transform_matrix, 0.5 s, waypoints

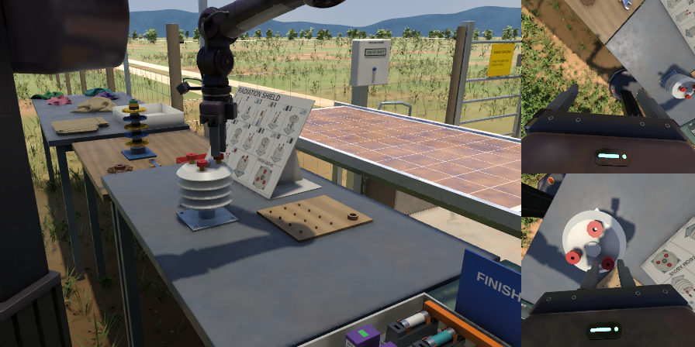R 382 -162 173, 0 0 -100, 99 10 0, 33. L 462 317 443, 0 0 -100, 0 -100 0, 110. Base. Camera -511 -593 440, 89 32 -32, 34 -94 0
right matrix: -0.104 0.995 0.000 0.382 0.995 0.104 0.000 -0.162 0.000 0.000 -1.000 0.173; gripper: 0.033
left matrix: 1.000 0.000 -0.002 0.462 0.000 -1.000 -0.001 0.317 -0.002 0.001 -1.000 0.443; gripper: 0.110
base: 0.000 0.000 0.000

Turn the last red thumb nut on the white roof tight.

right matrix: 0.560 0.829 0.002 0.443 0.829 -0.560 0.003 -0.225 0.003 0.000 -1.000 0.238; gripper: 0.073
left matrix: 1.000 0.000 -0.001 0.461 0.000 -1.000 -0.001 0.317 -0.001 0.001 -1.000 0.443
